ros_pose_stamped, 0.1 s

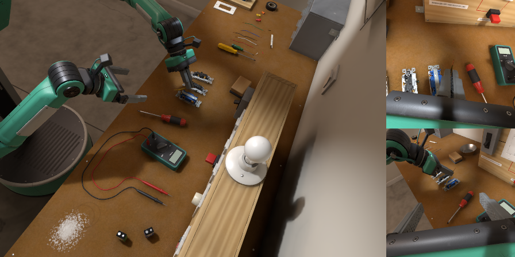R 670 72 229, 45 72 -53, 85 -52 1, 110. L 789 261 111, 61 -30 -73, -30 -94 14, 2. Camera 994 -384 895, -12 52 -85, 89 43 14
right_pose: {position: {x: 0.6701, y: 0.0718, z: 0.2288}, orientation: {x: -0.762, y: -0.429, z: -0.425, w: 0.234}}
right_gripper: {position: 0.1100}
left_pose: {position: {x: 0.7887, y: 0.2615, z: 0.1110}, orientation: {x: 0.922, y: -0.117, z: 0.349, w: 0.120}}
left_gripper: {position: 0.0024}

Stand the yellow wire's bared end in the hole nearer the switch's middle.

right_pose: {position: {x: 0.6701, y: 0.0716, z: 0.2288}, orientation: {x: -0.762, y: -0.429, z: -0.425, w: 0.234}}
left_pose: {position: {x: 0.7991, y: 0.2744, z: 0.1261}, orientation: {x: 0.886, y: -0.137, z: 0.419, w: 0.142}}
left_gripper: {position: 0.0000}
